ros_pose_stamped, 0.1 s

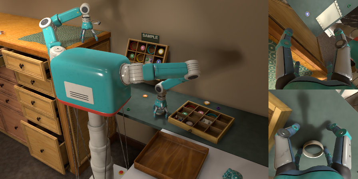R 308 -323 17, -1 0 -100, 32 95 0, 96, tips 0 -54 124, 52 0 124, 0 55 123, -56 0 123. L 386 289 461, 0 0 -100, 0 -100 0, 126, tips 0 73 123, 73 0 123, 0 -73 123, -73 0 123. Base. Camera -1008 -799 1021, 77 40 -50, 45 -89 -2
right_pose: {position: {x: 0.3085, y: -0.3230, z: 0.0175}, orientation: {x: -0.160, y: -0.987, z: -0.001, w: 0.005}}
right_gripper: {position: 0.0959}
right_thumb: {thumb_x: 0.0000, thumb_y: -0.0540, thumb_z: 0.1237}
right_index: {index_x: 0.0524, index_y: 0.0000, index_z: 0.1235}
right_middle: {middle_x: 0.0000, middle_y: 0.0553, middle_z: 0.1231}
right_ring: {ring_x: -0.0559, ring_y: 0.0000, ring_z: 0.1229}
left_pose: {position: {x: 0.3857, y: 0.2888, z: 0.4613}, orientation: {x: 1.000, y: 0.000, z: -0.001, w: 0.000}}
left_gripper: {position: 0.1261}
left_thumb: {thumb_x: 0.0000, thumb_y: 0.0727, thumb_z: 0.1231}
left_index: {index_x: 0.0728, index_y: 0.0000, index_z: 0.1231}
left_middle: {middle_x: 0.0000, middle_y: -0.0728, middle_z: 0.1231}
left_ring: {ring_x: -0.0728, ring_y: 0.0000, ring_z: 0.1231}
base: {forward: 0.0000, left: 0.0000, turn_left: 0.000}

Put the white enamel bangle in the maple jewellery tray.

right_pose: {position: {x: 0.3085, y: -0.3237, z: 0.0322}, orientation: {x: -0.160, y: -0.987, z: -0.001, w: 0.006}}
right_gripper: {position: 0.0946}
right_thumb: {thumb_x: 0.0000, thumb_y: -0.0543, thumb_z: 0.1236}
right_index: {index_x: 0.0540, index_y: 0.0000, index_z: 0.1235}
right_middle: {middle_x: 0.0000, middle_y: 0.0537, middle_z: 0.1233}
right_ring: {ring_x: -0.0545, ring_y: 0.0000, ring_z: 0.1231}
base: {forward: 0.0001, left: 0.0000, turn_left: -0.001}
